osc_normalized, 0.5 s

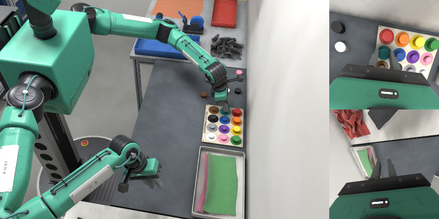R 512 -339 151, 42 1 -91, -91 -1 -42, 20. L 734 161 45, 34 0 -94, 0 -100 0, 31. Base. Camera 637 -818 1092, -13 65 -75, 98 19 0

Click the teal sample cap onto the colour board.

[0.000, 0.000, 0.000, 0.000, 0.000, 0.000, 0.64, 0.003, -0.006, -0.020, 0.000, 0.000, 0.000, 0.55, 0.000, 0.000, 0.000]
